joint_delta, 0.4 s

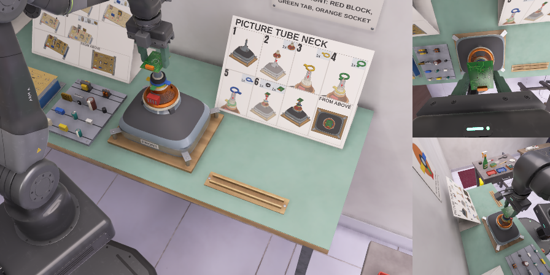R joints -15 23 87 0 70 -5, 505 51 1044, 0 0 -100, 34 -94 1, 55. Torso joints 441. Base. Camera -37 -731 1878, 42 46 -78, 71 -71 -4

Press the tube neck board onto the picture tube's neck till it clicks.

R503501497507504496521 B500500500
